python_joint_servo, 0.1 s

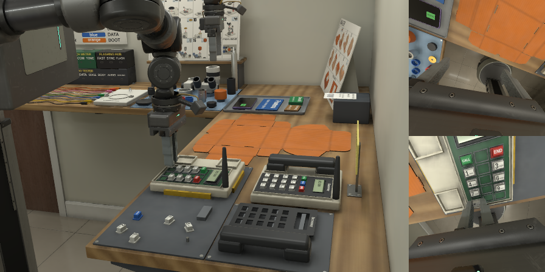R joints 98 8 -111 109 -69 1 18, 442 -67 855, 0 -1 -100, -15 -99 1, 15. L joints -46 135 44 106 -71 25 143, 494 396 1029, 0 0 -100, 0 -100 0, 110. Torso joints 700. Base. Camera 691 -1047 1240, -16 94 -31, 99 15 -5
right.servo_j([1.709, 0.140, -1.945, 1.908, -1.197, 0.020, 0.323])
right.gripper.move(0.015)
left.servo_j([-0.805, 2.349, 0.776, 1.853, -1.237, 0.433, 2.494])
left.gripper.move(0.110)
torso.move(0.700)
base.move(0.000, 0.000, 0.000)

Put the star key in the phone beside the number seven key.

right.servo_j([1.699, 0.139, -1.949, 1.903, -1.191, 0.008, 0.319])
right.gripper.move(0.012)
left.servo_j([-0.805, 2.348, 0.776, 1.853, -1.237, 0.433, 2.493])
